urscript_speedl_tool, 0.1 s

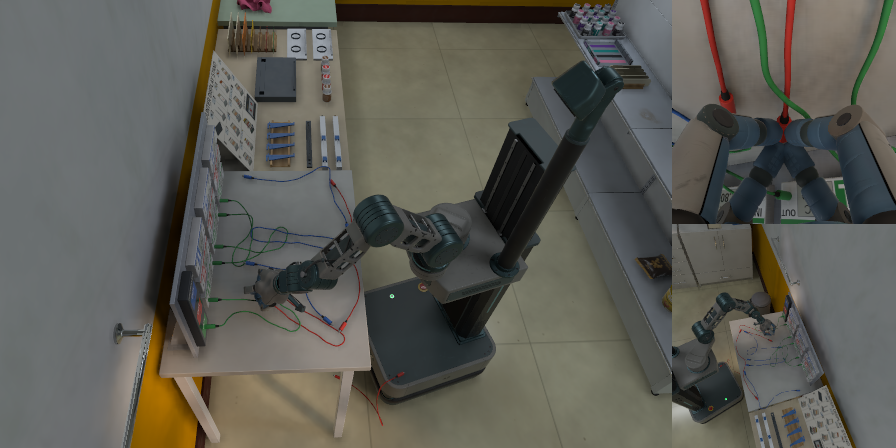R -179 1342 769, -51 80 31, -85 -42 -31, 6, tips 0 -15 154, 14 0 154, 0 10 152, -10 0 152. Base. Camera 2189, 3 79 61, 100 -4 0

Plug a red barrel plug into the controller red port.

speedl(in_tool([-0.019, 0.083, -0.158, -0.15, 0.14, -0.26]), a=5)
rq_move(255)
set_thumb([0.000, 0.015, -0.001])
set_index([-0.013, 0.000, -0.008])
set_middle([0.000, -0.014, -0.006])
set_ring([0.014, 0.000, -0.010])
set_base([0.000, 0.000, 0.00])
